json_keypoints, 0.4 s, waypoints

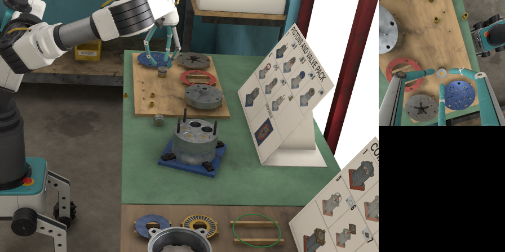R 565 -14 67, 0 0 -100, -61 79 0, 44, tips 0 -28 199, 24 14 200, -24 14 200. Base. Camera 352 -1747 908, 16 83 -53, 99 -13 9
{"arm": {"points": [565.2, -13.5, 187.2, 584.7, -38.7, 67.2, 545.6, 11.6, 67.2], "thumb": [0.0, -28.3, 199.4], "index": [24.3, 14.3, 199.7], "middle": [-24.4, 14.3, 199.8]}, "base": [0.0, 0.0, 0.000]}

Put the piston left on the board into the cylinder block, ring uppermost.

{"arm": {"points": [564.9, -14.4, 163.3, 584.5, -39.6, 43.3, 545.3, 10.7, 43.3], "index": [24.4, 14.3, 199.6], "middle": [-24.5, 14.2, 199.8]}, "base": [0.0, 0.2, 0.000]}
